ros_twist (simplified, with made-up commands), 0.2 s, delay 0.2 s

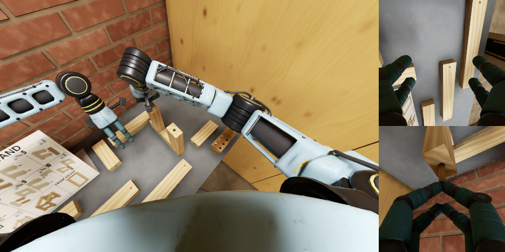R 520 109 1054, 46 11 -88, -18 98 2, 0, tips 18 -6 130, 19 6 131, -19 6 131, -19 -6 131. L 380 221 993, -29 -21 -93, -74 -57 36, 84, tips 19 50 131, 19 -50 131, -19 -49 131, -19 50 131. Base. Camera 121 -7 1449, 51 -7 -86, -13 -99 0

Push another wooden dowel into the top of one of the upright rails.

right_twist: {linear: {x: -0.003, y: -0.003, z: -0.038}, angular: {x: 0.00, y: 0.00, z: 0.00}}
right_gripper: {position: 0.000}
right_thumb: {thumb_x: 0.000, thumb_y: 0.068, thumb_z: -0.036}
right_index: {index_x: 0.000, index_y: -0.093, index_z: -0.059}
right_middle: {middle_x: 0.000, middle_y: -0.100, middle_z: -0.061}
right_ring: {ring_x: 0.000, ring_y: 0.095, ring_z: -0.066}
left_twist: {linear: {x: -0.002, y: -0.001, z: 0.001}, angular: {x: 0.00, y: 0.00, z: 0.00}}
left_gripper: {position: 0.084}
left_thumb: {thumb_x: 0.000, thumb_y: 0.000, thumb_z: 0.000}
left_index: {index_x: 0.000, index_y: 0.000, index_z: 0.000}
left_middle: {middle_x: 0.000, middle_y: 0.000, middle_z: 0.000}
left_ring: {ring_x: 0.000, ring_y: 0.000, ring_z: 0.000}
cmd_vel: {linear: {x: 0.000, y: 0.000}, angular: {z: 0.00}}
